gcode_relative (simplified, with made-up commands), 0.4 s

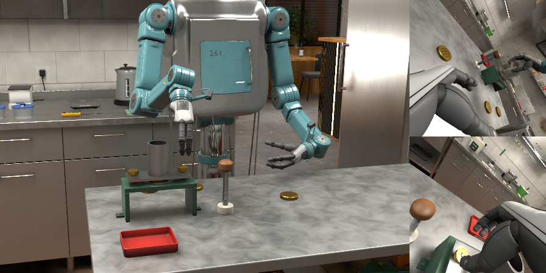R 496 -298 186, 10 -3 -100, 93 -36 10, 51, tips 15 14 124, 21 79 125, 4 80 125. L 326 69 97, -37 -92 13, -87 39 31, 96, tips 15 12 123, 21 -106 124, 4 -106 125. Base. Camera 1802 -787 556, -90 37 -23, 38 92 1

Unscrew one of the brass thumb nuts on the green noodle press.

T1 G91 G1 X-5.0 Y-13.4 Z-14.6 A2.0 B4.3 C-18.4 S50.8
